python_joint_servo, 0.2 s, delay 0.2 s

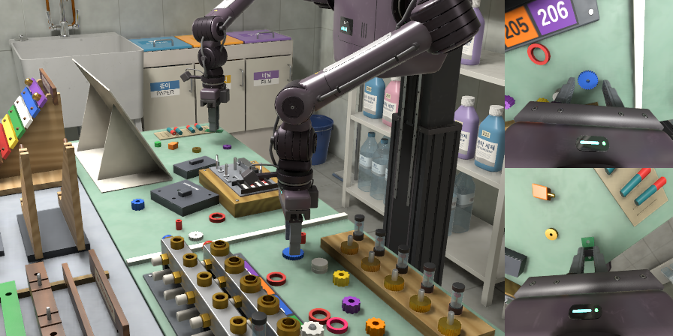R joints 95 77 -118 113 -67 -8 -18, 373 -362 55, 0 0 -100, -61 -79 0, 16. L joints 97 55 -127 93 -58 2 -72, 469 333 31, 0 0 -100, -33 -94 0, 53. Torso joints 754. Base. Camera 981 1291 613, -38 -85 -37, -91 40 0
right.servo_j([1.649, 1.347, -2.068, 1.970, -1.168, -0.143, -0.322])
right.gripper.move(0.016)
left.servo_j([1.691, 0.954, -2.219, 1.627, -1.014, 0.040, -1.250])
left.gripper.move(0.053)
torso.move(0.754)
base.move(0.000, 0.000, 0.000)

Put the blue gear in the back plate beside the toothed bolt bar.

right.servo_j([1.754, 1.051, -2.015, 2.039, -1.273, -0.046, -0.644])
right.gripper.move(0.010)
left.servo_j([1.704, 0.947, -2.242, 1.629, -1.001, 0.046, -1.242])
